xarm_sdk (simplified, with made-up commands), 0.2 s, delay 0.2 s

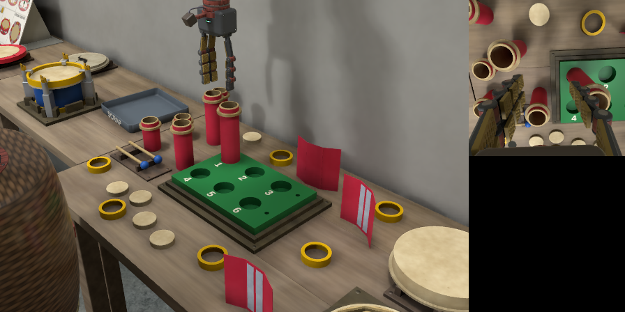R 679 205 224, -1 -1 -100, 15 -99 1, 65. Base. Camera 12 -890 732, 47 73 -50, 83 -55 -2
arm.set_servo_cartesian([679.0, 205.4, 224.4, 179.4, 0.5, 8.4])
arm.set_gripper_position(419)
base.move(0.0, 0.0, 0.0)

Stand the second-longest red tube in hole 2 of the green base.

arm.set_servo_cartesian([704.4, 281.9, 201.9, 179.7, -0.1, 8.4])
base.move(-0.1, 0.0, 0.0)
